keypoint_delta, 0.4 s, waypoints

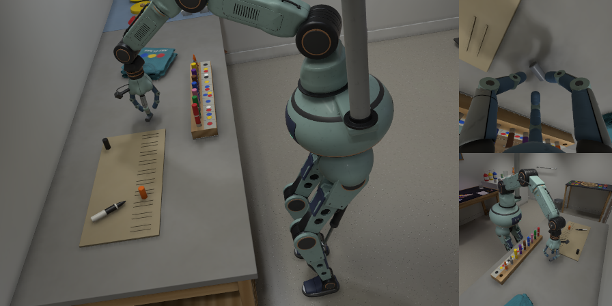R -427 891 1366, 2 100 4, -19 -4 98, 37, tips 0 -26 147, 23 13 146, -23 13 147. Base. Camera 1720, -9 64 76, 99 13 0

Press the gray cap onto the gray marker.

R501512499503500499493498506t500500500i500500500m501499500 B500500500
